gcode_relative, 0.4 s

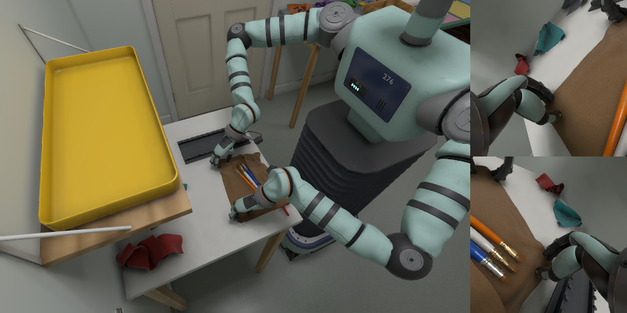R 501 -119 12, 0 0 -100, 98 18 0, 24, tips 13 21 104, 18 57 105, 3 57 105. L 517 86 12, 0 0 -100, -98 17 0, 24, tips 13 -21 104, 18 -57 105, 3 -58 105. Base. Camera 676 337 709, -26 -53 -80, -91 40 3

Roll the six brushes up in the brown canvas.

T1 G91 G1 X21.3 Y6.0 Z-0.1 A0.0 B0.0 C0.0 S24.1
T1 M100 (middle) 0.0 1.2 -0.5
T2 G91 G1 X14.0 Y6.6 Z-0.1 A0.0 B0.0 C0.0 S24.6
